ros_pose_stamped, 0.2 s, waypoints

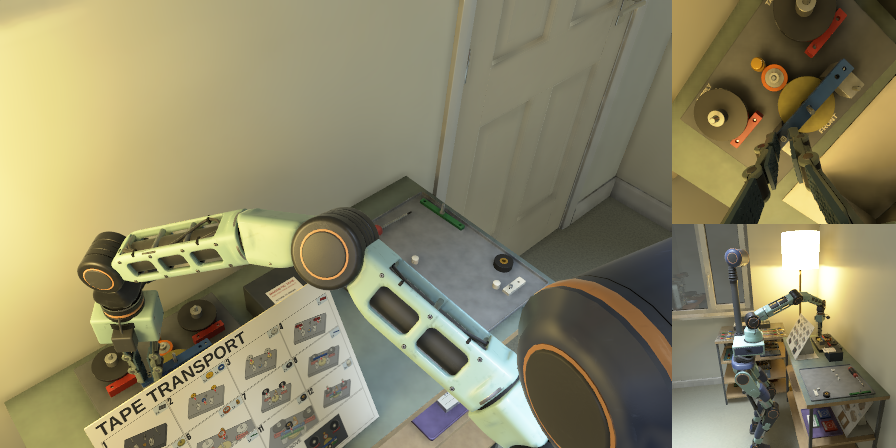R 625 271 101, 0 0 -100, -59 -80 0, 15. Base. Camera -60 420 1056, 55 -46 -70, -65 -76 0
pose: {position: {x: 0.6250, y: 0.2707, z: 0.1006}, orientation: {x: -0.950, y: 0.312, z: -0.002, w: 0.001}}
gripper: {position: 0.0148}
base: {forward: 0.0000, left: 0.0000, turn_left: 0.000}

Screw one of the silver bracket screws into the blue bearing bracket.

pose: {position: {x: 0.6260, y: 0.2704, z: 0.0996}, orientation: {x: -0.997, y: 0.082, z: -0.001, w: 0.002}}
